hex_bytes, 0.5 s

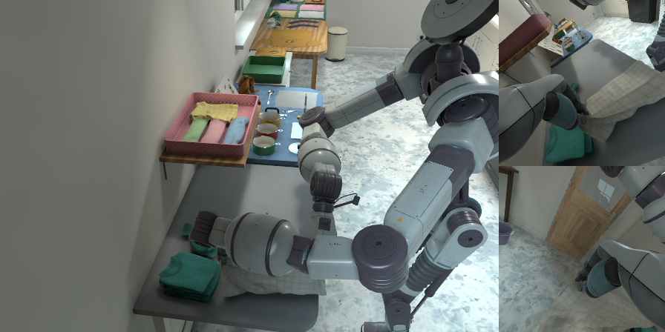R 215 985 910, -5 98 -17, -21 -17 -96, 0, tips 18 51 153, 31 63 155, 4 61 155. L -86 983 950, 0 100 0, -11 0 -99, 0, tips 19 -52 153, 31 -62 155, 4 -62 156. Base. Camera 1892, -1 56 83, 100 1 0

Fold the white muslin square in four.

800800800800800800FFF80080080080080080080080080080280D7F6800800800FFF800800800800800800800800800800800800
